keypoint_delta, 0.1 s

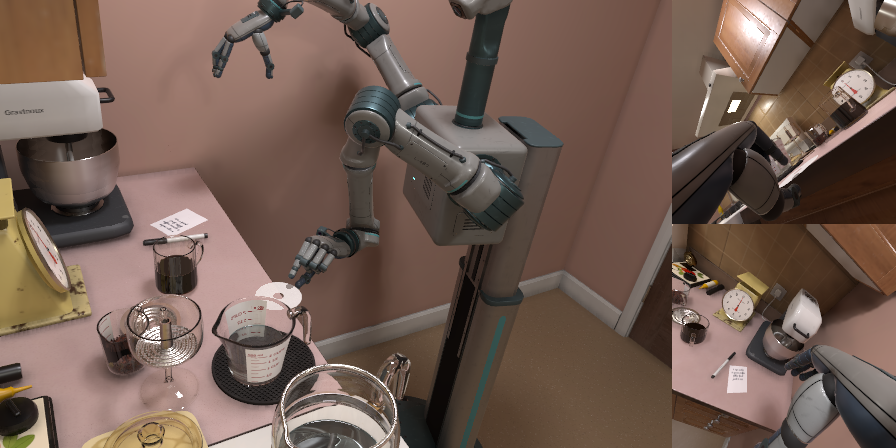R -171 377 1252, 0 100 0, -96 0 -29, 93, tips 15 -10 122, 21 103 119, 4 105 123, -13 105 119, -28 101 98. L -17 705 957, -49 56 -67, 32 83 45, 13, tips 15 -25 122, 15 -70 123, 6 -37 87, -8 -32 78, -18 -32 70. Camera 1631, 5 51 86, 100 -9 0

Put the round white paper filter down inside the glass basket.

R500500500 L490505486501499500501499500t500500500i500500500m500500500r500500499l500500500
